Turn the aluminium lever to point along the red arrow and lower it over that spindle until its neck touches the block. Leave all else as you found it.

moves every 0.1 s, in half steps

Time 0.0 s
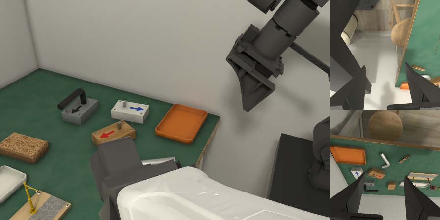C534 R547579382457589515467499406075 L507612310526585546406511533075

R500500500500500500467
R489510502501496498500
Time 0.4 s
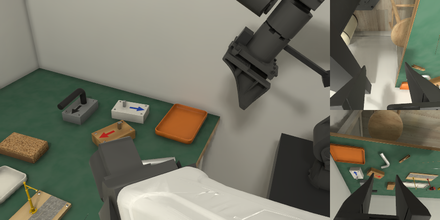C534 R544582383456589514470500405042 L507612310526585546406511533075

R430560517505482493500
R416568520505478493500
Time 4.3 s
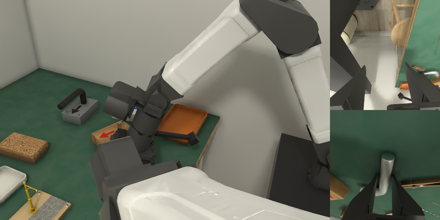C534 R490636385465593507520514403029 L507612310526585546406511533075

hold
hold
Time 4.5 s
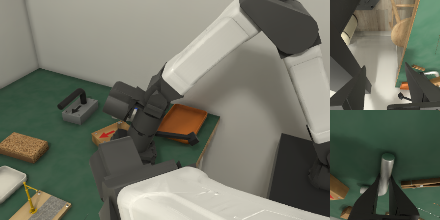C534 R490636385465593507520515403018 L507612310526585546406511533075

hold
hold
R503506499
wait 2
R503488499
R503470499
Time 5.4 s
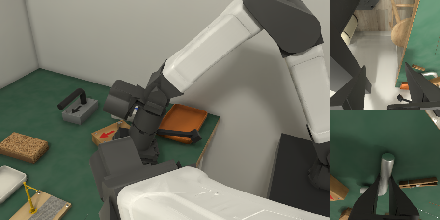C534 R492633384469595507521513403018 L507612310526585546406511533075

R486432503
R483456500
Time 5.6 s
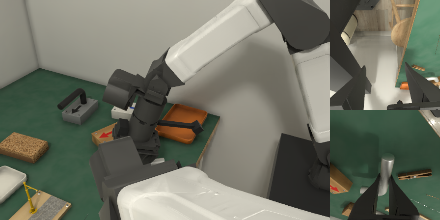C534 R492627385468595507520514403018 L507612310526585546406511533075

hold
R492488502
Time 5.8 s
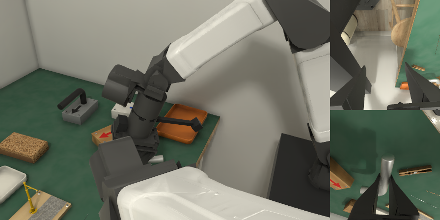C534 R492626384468594507520514403018 L507612310526585546406511533075

R491488503500502507500
R487482501497510515500
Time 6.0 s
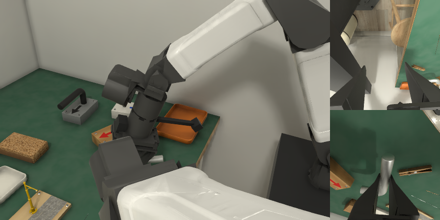C534 R491626385467594507519514403018 L507612310526585546406511533075

R484478501492520526500
R480474508485532536500
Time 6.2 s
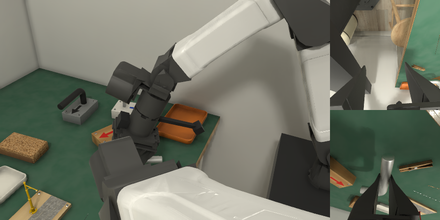C534 R491625384460591506511512401018 L507612310526585546406511533075

R477470513481540542500
R470466518480544547500
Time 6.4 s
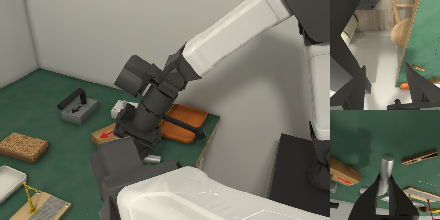C534 R489623386450586507496506400018 L507612310526585546406511533075

R468462519478546550500
R464458524477546552500
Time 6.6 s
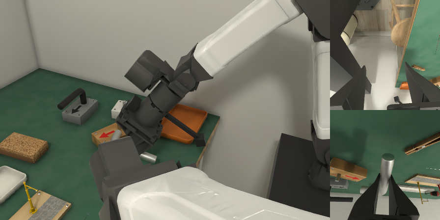C534 R487621388439579510481497402018 L507612310526585546406511533075

R463458526477546552500
R461456529478546553500
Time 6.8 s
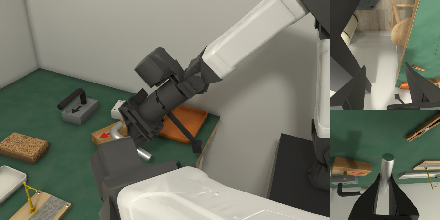C534 R484619390430570514467486407018 L507612310526585546406511533075

R461454529479546551500
R459452532478546553500
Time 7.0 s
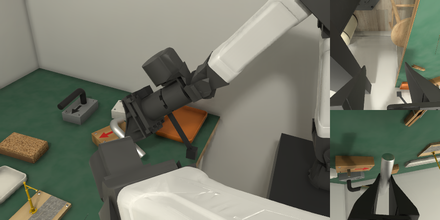C534 R482616392423561521456474414018 L507612310526585546406511533075

R456450535478548553500
R458450537480548554500
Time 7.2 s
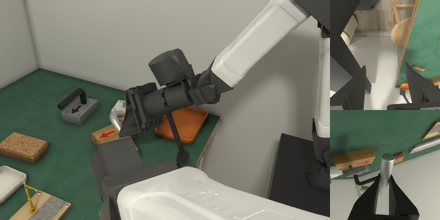C534 R478613395419550529449461423018 L507612310526585546406511533075

R457454538480548554500
R463460540478548553500
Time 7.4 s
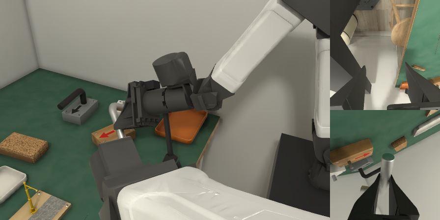C534 R475610399417540539445448435018 L507612310526585546406511533075

R463462540478548553500
R463460536478548553500
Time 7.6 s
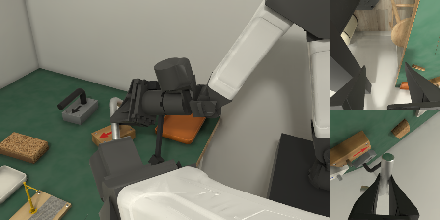C534 R473608402419531550444436448018 L507612310526585546406511533075

R464460531478546553500
R467462531480546554500
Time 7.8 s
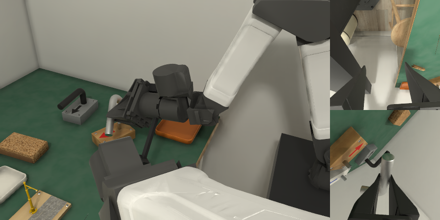C534 R470607405423524559447425461018 L507612310526585546406511533075

R466460532479548556500
R468462532480548557500
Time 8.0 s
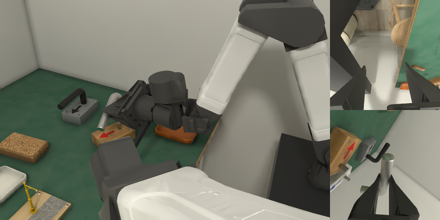C534 R468606408430517570453415475018 L507612310526585546406511533075

R471464528479548556500
R476470525479548556500
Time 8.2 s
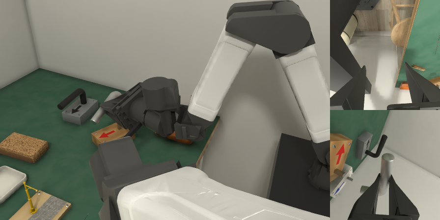C534 R466605411440512579464408487018 L507612310526585546406511533075

R479474520480546554500
R484478516483540549500
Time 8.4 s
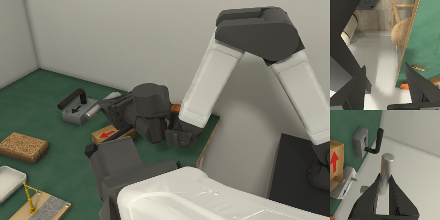C534 R465604412451510586476403497018 L507612310526585546406511533075

R487480513485534543500
R490482508488528535500
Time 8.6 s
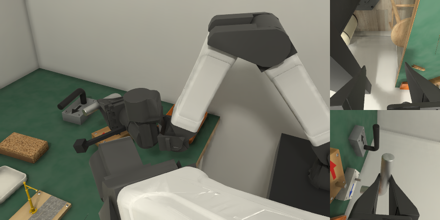C534 R464604413459509591487401504018 L507612310526585546406511533075

R492482504491522530500
R493484503495514521500
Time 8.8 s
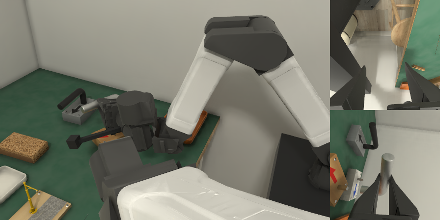C534 R464604414464509593494400507018 L507612310526585546406511533075

hold
hold
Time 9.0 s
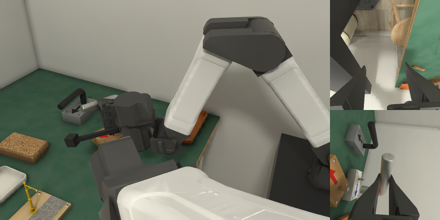C534 R464604414465509593495400508018 L507612310526585546406511533075

hold
R495500494501504506500
R492512490502504501500
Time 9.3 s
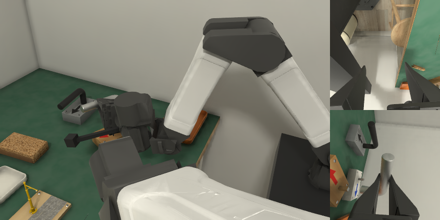C534 R464604414466509594495400507018 L507612310526585546406511533075

R492518487502504501500
R494512491501504503500
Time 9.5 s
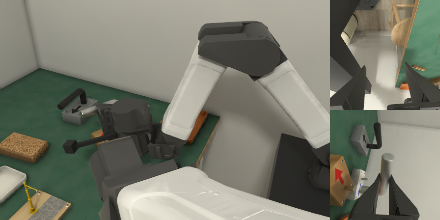C534 R463608412467509594493401507018 L507612310526585546406511533075

R493502495
hold
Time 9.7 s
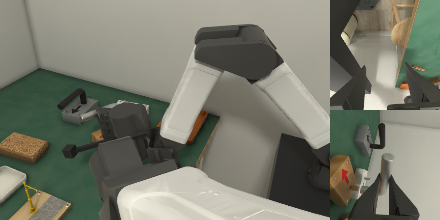C534 R463610412468510594492401507018 L507612310526585546406511533075

R494488501
hold
R495486497
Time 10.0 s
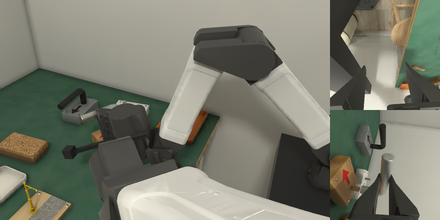C534 R463610412468510594492401507018 L507612310526585546406511533075

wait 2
R497488501
hold
R495490497
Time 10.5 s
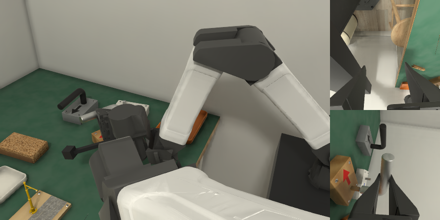C534 R463610412468510594492401507018 L507612310526585546406511533075

R497492498
R498498499501500506500
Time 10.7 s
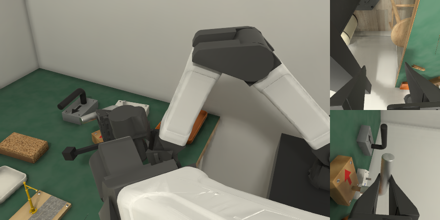C534 R463611412468510594492401507018 L507612310526585546406511533075

R498502499501500503500
R498506496499500502500
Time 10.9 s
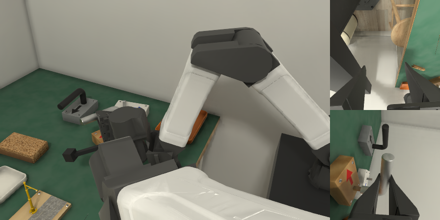C534 R463612412467510594491401507018 L507612310526585546406511533075

R499510497500500500500
R499508497500500500500
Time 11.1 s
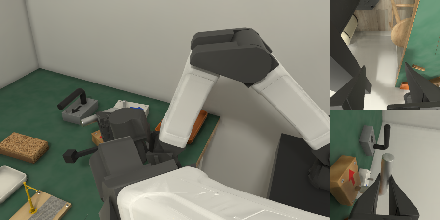C534 R463613411467510594490401507018 L507612310526585546406511533075

R501506498500500500500
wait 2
R501514496498500499500
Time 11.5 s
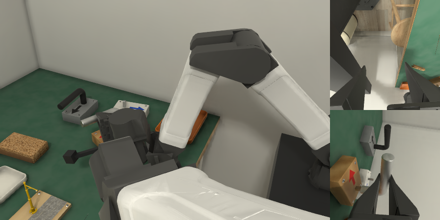C534 R463613412467510594490401507018 L507612310526585546406511533075

R501522496498498496500
R502526497
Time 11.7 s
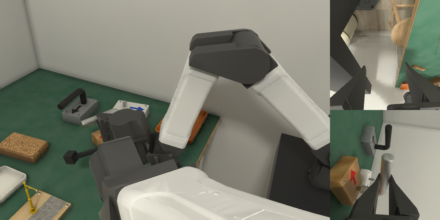C534 R463614412467511594490401508018 L507612310526585546406511533075

R501528496498498496500
R501528496
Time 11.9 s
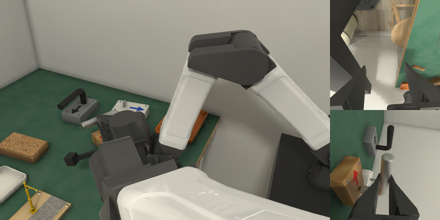C534 R463615412467511594490401508018 L507612310526585546406511533075

R503534495499498494500
R502538494
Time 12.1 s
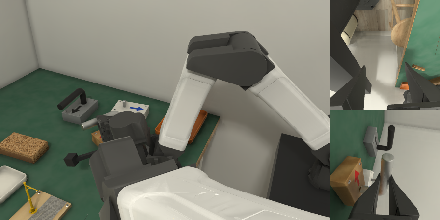C534 R463616412467511594490401508018 L507612310526585546406511533075

R503538495
hold
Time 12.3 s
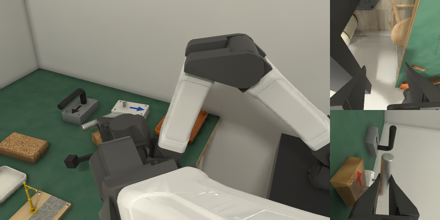C534 R463617412467511594491401508018 L507612310526585546406511533075

hold
R501512496499500497500
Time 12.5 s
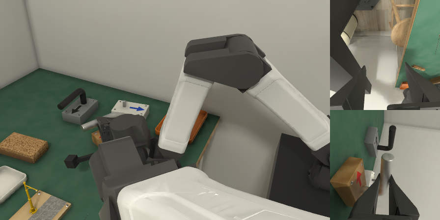C534 R463617412467510594491401508018 L507612310526585546406511533075

R499494497501502503528
R499492497499502504500
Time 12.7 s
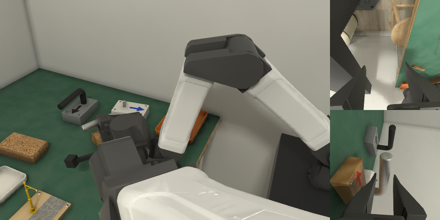C534 R463616412468510594492401508044 L507612310526585546406511533075

R500492493499500504500
R508492478501496503500
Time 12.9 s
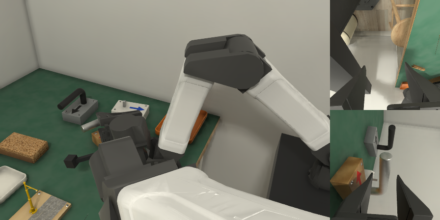C534 R463616411467510594493401508046 L507612310526585546406511533075

R516488462501492503500
R526480445501488503500
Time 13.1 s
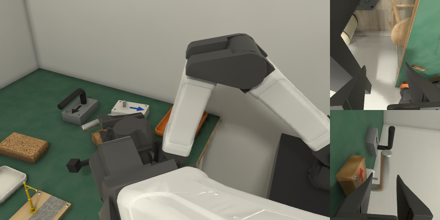C534 R465616407464510593492401507046 L507612310526585546406511533075

R531470434501486503500
R534458433499484502500
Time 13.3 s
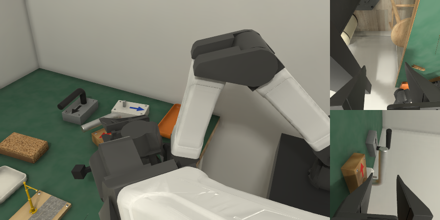C534 R468614400460509591492401507046 L507612310526585546406511533075

R531448441500486500500
R525442457500490500500
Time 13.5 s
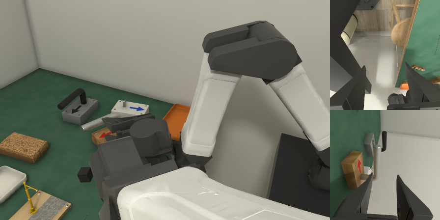C534 R470608395456510589492401507046 L507612310526585546406511533075

R515448471500494500500
R510468485500496500500
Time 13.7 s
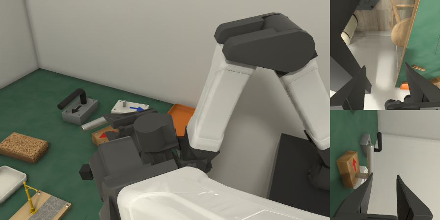C534 R471604393454510588492401507046 L507612310526585546406511533075

hold
R504498498
